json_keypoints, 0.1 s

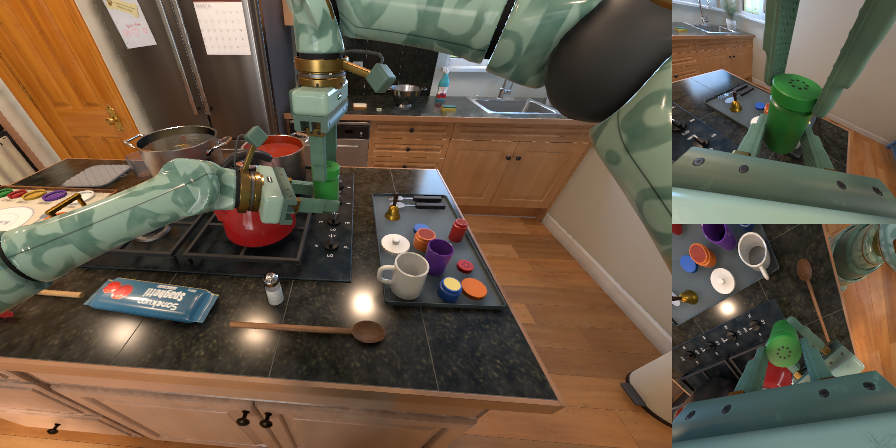R 520 -64 319, -1 0 -100, -90 43 1, 46. L 520 -65 255, 17 -94 -30, -98 -18 -1, 45. Base. Head -10 39. Camera 140 -15 505, 76 -13 -63, -17 -98 0
{"right": {"points": [520.9, -63.0, 438.7, 549.3, -77.6, 318.4, 489.9, -49.4, 318.9]}, "left": {"points": [499.2, 47.8, 292.0, 487.8, -70.3, 255.2, 551.3, -59.0, 255.7]}, "base": [0.0, 0.0, 0.000], "head": [-0.174, 0.681]}

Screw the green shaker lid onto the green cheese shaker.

{"right": {"points": [519.7, -62.8, 438.1, 536.8, -85.9, 318.3, 503.5, -41.0, 317.9]}, "left": {"points": [499.2, 48.1, 293.0, 492.4, -69.2, 256.3, 546.2, -59.5, 256.2]}, "base": [0.0, 0.1, 0.000]}
